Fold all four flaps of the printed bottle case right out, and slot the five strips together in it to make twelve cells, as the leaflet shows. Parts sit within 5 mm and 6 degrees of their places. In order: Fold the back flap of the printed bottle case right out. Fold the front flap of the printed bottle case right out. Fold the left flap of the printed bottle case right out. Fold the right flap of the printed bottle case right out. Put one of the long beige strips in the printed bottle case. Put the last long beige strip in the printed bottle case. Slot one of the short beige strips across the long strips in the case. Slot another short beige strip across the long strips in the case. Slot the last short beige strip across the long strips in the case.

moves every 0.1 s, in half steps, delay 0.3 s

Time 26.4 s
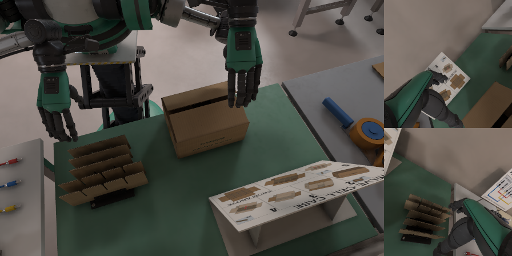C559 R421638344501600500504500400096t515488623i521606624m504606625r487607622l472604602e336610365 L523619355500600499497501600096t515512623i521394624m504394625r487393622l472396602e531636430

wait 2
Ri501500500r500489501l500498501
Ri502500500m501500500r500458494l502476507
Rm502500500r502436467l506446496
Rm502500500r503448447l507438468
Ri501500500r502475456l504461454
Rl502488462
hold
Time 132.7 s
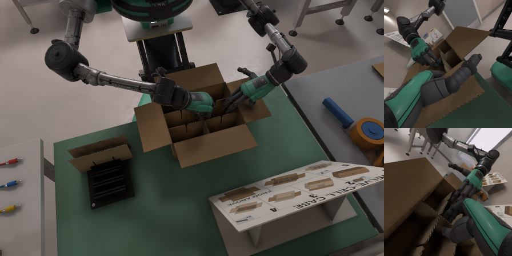C559 R506678374508600500592493537014t514532625i523561625m506561626r490540559l478541552e403636394 L544683388487599495595514529066t615459551i523380617m504377622r486379616l483460555e569660474

R498446500r500500502l500500502e498470491 L503456503502498502500
R497428497500502500500r500500502l500500501 L506454501
R487432493500508500500r500500502 L514454503502494498500
R474448488500514500500r500500502 L523452505501486496500
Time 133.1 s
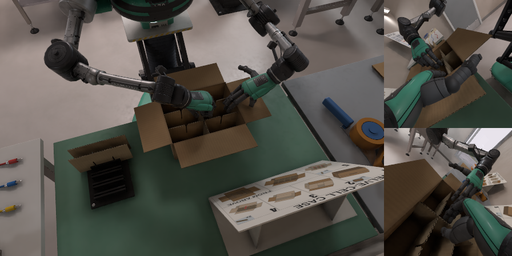C559 R506677374508600501592493537015t515532625i523562625m506562626r490540563l479539558e403635393 L545681388487599495595514529066t615459551i523380617m504377622r486379616l483460555e570658473

R457468480502524500500 L533454509503480495500
R446486476502532500500 L539452508504476493500
R440496473502536500500 L543450509504474493500
R438498472500536500500e435488519 L543452509504476493500
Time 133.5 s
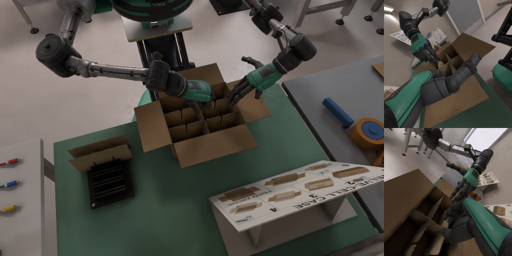C559 R503662373508600500594493532015t515532625i523562625m506562626r490540565l479539559e400629392 L548670389488599496593513535066t615459551i523380617m504377622r486379616l483460555e572655473

R440498473500534500500e438486519 L543452509506476493500
R440498473500534500500 L543452509506474493500
R438498472502536500500 L543452507504474493500
R438496472502536500500 L541454507504476493500
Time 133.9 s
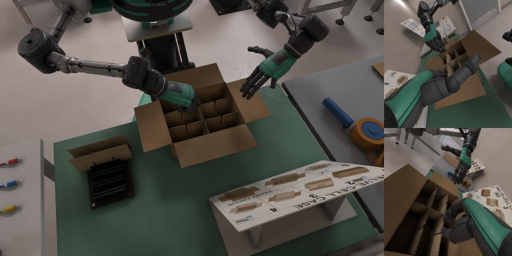C559 R491661367508600499599492508015t515532625i523562625m506562626r490540566l479539559e386627395 L557660391494600497586507551066t615459551i523380617m504377622r486379616l483460555e576651475

R438498472502536502500 L525472506503486495500
R438498472500536502500
R439498470500536500500 L500500500500500500500
R439498470500534500500
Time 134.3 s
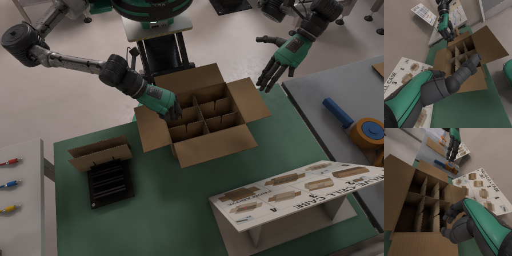C559 R479660362508600498598492485015t515532625i523562625m506562626r490540566l479539559e374625400 L565651392498600499576502565066t615459551i523380617m504377622r486379616l483460555e579645476

R438498472502534500500
R438498472502536502500e468484526
R440498473500536502500
R441496471500536500500
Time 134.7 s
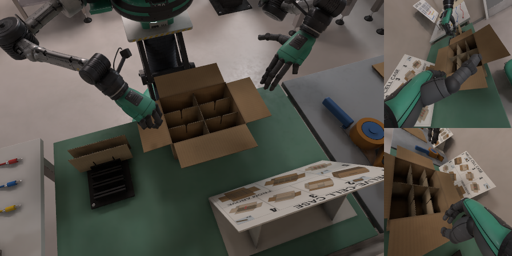C559 R464660355507600496590492456015t515532625i523562625m506562626r490540566l479539559e365623406 L567649393499600500574500568066t615459551i523380617m504377622r486379616l483460555e580644476

R439500470500536500500
R439498470500534502500
R438498472500534502500
R438498472502536500500
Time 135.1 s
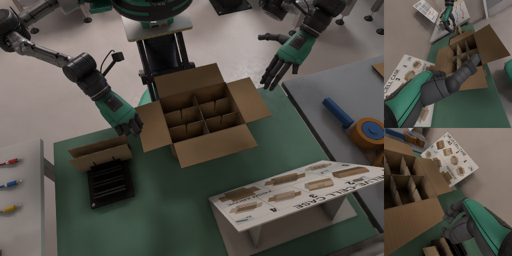C559 R451659349505600496575493434015t515532625i523562625m506562626r490540566l479539559e359621412 L567649393499600500574500568066t615459551i523380617m504377622r486379616l483460555e580644477

R438498472502536500500
R443498471500536502500
R448506474500532502500
R455516480500528500500
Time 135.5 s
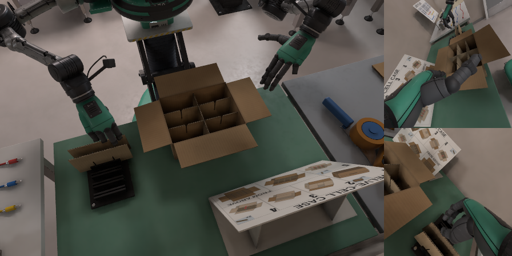C559 R438659342504600495555494417015t515532625i523562625m506562626r490540566l479539559e355620416 L567649393499600500574500568066t615459551i523380617m504377622r486379616l483460555e580644477

R470540487500518500500
R485556495
R496542499
hold
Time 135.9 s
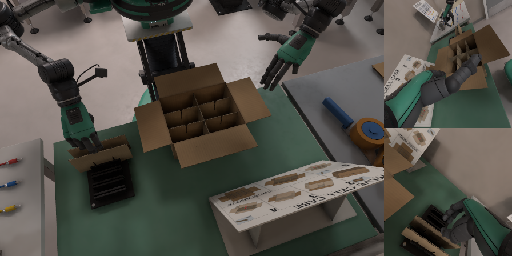C559 R427661337503600495534494406015t515532625i523562625m506562626r490540566l479539559e352619419 L567649393499600500574500568066t615459551i523380617m504377622r486379616l483460555e580644477

hold
hold
hold
R498508502
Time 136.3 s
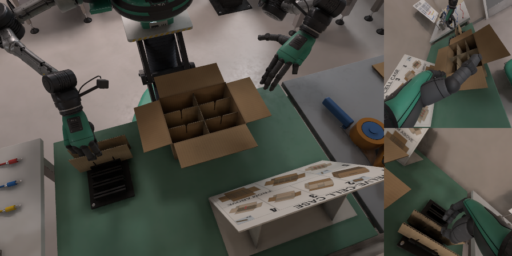C559 R425669336502600495531494405015t515532625i523562625m506562626r490540566l479539559e352621419 L567649393500600500574500568066t615459551i523380617m504377622r486379616l483460555e580644477

R495518503502500502500
R495528503
R500530502
R500530500
R500526500
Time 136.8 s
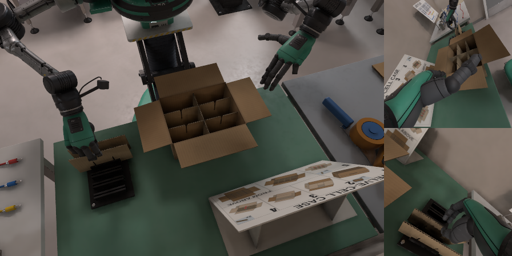C559 R424671336502600495531495405015t515532625i523562625m506562626r490540566l479539559e352621419 L567649393500600500574500568066t615459551i523380617m504377622r486379616l483460555e580644477

R500516502
hold
hold
hold
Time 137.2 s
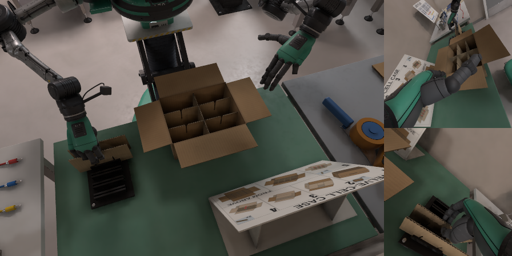C559 R424677336501600495531495405015t515532625i523562625m506562626r490540566l479539559e352623419 L567649393500600500574500568066t615459551i523380617m504377622r486379616l483460555e580644477

Rt500506500i500495500m500494500
hold
Rt500506500i500495500m500494500
Rt500506500i500495500m500494500
Rt500505500i500495500m500494500
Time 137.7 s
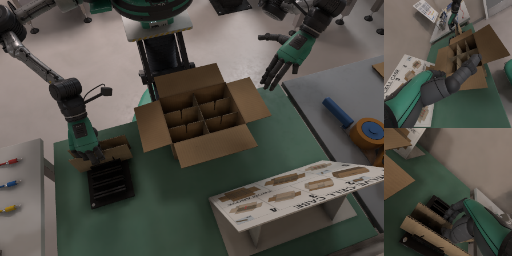C559 R424678336501600495531495405013t515533625i523561625m506561626r490540566l479539559e352623419 L567649393500600500574500568066t615459551i523380617m504377622r486379616l483460555e580644477

Rt500505500i500495500
Rt500505498i500499499m500498498
Rt501510496i499498498m500497497r500500498l500500499
Rt501514494i499496497m500495496r500500497l501500497
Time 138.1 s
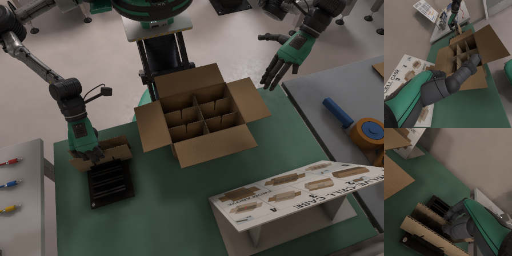C559 R424678336501600495531495405001t515539625i524555626m506554626r490540566l479539559e352623419 L567649393500600500574500568066t615459551i523380617m504377622r486379616l483460555e580644477

Rt501513495m500494497
R500480500i499494498m499493497r500500497
R500448498t501511496r500500497l500500498e496482501
R500420498l500500498
